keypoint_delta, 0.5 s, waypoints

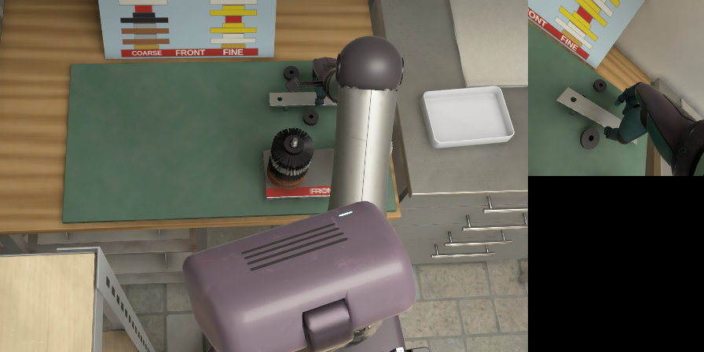R 234 1341 794, 0 100 0, -6 0 100, 30, tips 15 16 124, 15 78 125, 6 44 75, -10 40 67, -21 39 60. Base. Camera 1411, 7 92 39, 100 -8 0

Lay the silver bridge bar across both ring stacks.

R498537500500499495499499504t500500500i500500500m500500500r500500500l500500500 B500500500
